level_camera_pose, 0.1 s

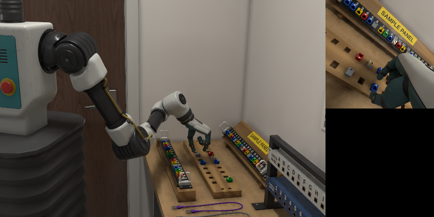R 150 590 1456, -1 100 -1, 99 1 16, 16, tips 15 25 124, 15 68 126, 6 43 74, -10 40 66, -22 39 60. Base. Camera 677, 0 28 96, 100 -1 0
R537648614499600499599501516016t500500500i500500500m500500500r500500500l500500500 B500500500

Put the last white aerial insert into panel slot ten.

R549648620500600500599500516016i501500500
